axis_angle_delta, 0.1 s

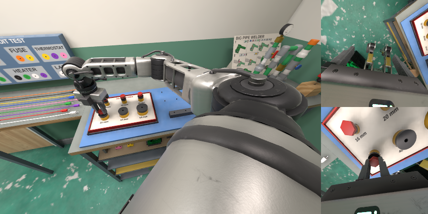R 516 -170 839, 0 0 -100, -88 -47 0, 24. L 361 136 1057, 0 0 -100, 0 -100 0, 110. Base. Head -53 46. Camera 88 -65 1215, 42 -56 -72, -80 -60 0

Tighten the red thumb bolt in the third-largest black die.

right position: 0.0 0.0 0.0; rotation: 0.00 0.00 -1.00 26.5; gripper: 0.0
left position: 0.0 0.0 0.0
base: 0.0 0.0 0.0
head: 0.1 0.0
